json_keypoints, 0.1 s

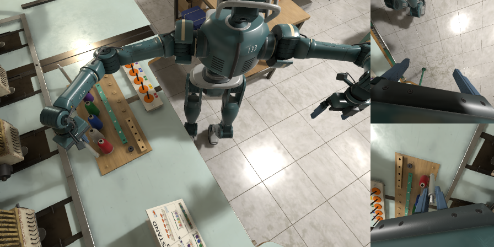R 476 -589 301, 0 0 -100, 85 -52 0, 17. L 366 361 383, 0 0 -100, 0 100 0, 110. Base. Camera 770 -206 1068, -46 1 -89, -2 100 3
{"right": {"points": [476.2, -589.0, 420.7, 460.0, -579.8, 300.7, 491.5, -599.1, 300.7]}, "left": {"points": [366.2, 361.0, 503.5, 365.6, 425.5, 383.3, 365.7, 295.5, 383.7]}, "base": [0.0, 0.0, 0.000]}

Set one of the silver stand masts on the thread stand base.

{"right": {"points": [472.5, -591.1, 421.4, 464.0, -586.0, 301.4, 481.3, -596.6, 301.5]}, "left": {"points": [362.5, 358.9, 505.5, 362.5, 423.7, 385.4, 362.5, 293.7, 385.6]}, "base": [-33.0, -17.9, -0.002]}
